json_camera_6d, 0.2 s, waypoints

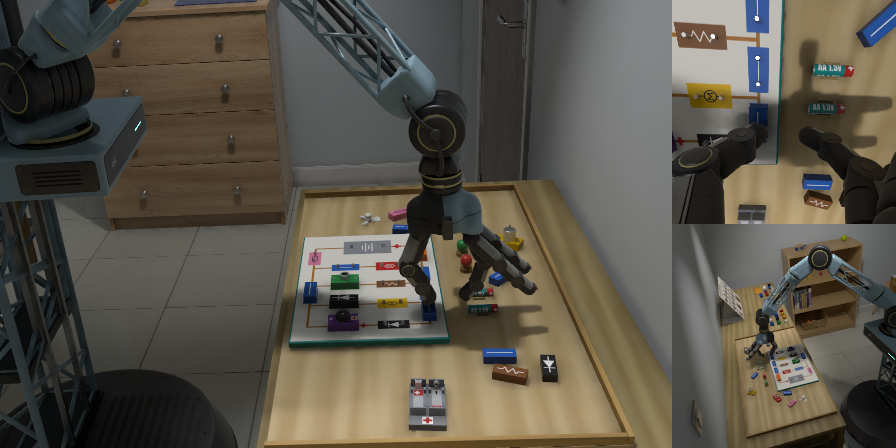R 178 103 1239, 11 90 43, 99 -8 -7, 34, tips 0 -31 178, 30 125 157, 0 27 178, -30 122 159. Base. Camera 708, -6 -90 -43
{"arm": {"position": [0.178, 0.103, 1.239], "rotation": [0.030, -0.436, 0.900, 0.994, -0.085, -0.074], "gripper": 0.034, "thumb": [0.000, -0.031, 0.178], "index": [0.030, 0.125, 0.157], "middle": [0.000, 0.027, 0.178], "ring": [-0.030, 0.122, 0.159]}, "base": [0.000, 0.000, 0.000]}

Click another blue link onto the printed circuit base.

{"arm": {"position": [0.193, 0.097, 1.214], "rotation": [0.044, -0.434, 0.900, 0.992, -0.087, -0.090], "gripper": 0.034, "thumb": [0.000, -0.030, 0.177], "index": [0.030, 0.124, 0.157], "middle": [0.000, 0.027, 0.178], "ring": [-0.030, 0.126, 0.156]}, "base": [0.000, 0.000, 0.000]}
